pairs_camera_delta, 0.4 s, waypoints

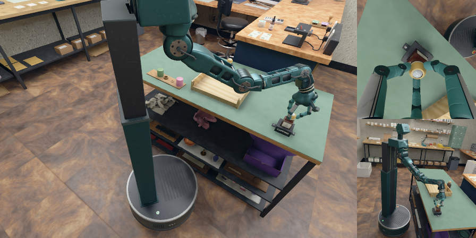R 594 -20 985, -5 72 70, -90 -34 28, 34, tips 0 -22 151, 23 13 152, -23 13 152. Base. Camera 764, 4 -71 -70

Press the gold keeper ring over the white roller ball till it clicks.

position x=+0 y=+2 z=+2 rotation rx=-0.1 ry=-0.1 rz=+0.2 grip=+10 thumb thumb_x=+0 thumb_y=-8 thumb_z=+0 index index_x=+5 index_y=+3 index_z=+0 middle middle_x=-5 middle_y=+3 middle_z=+0 | base forward=+0 left=+0 turn_left=+0.0
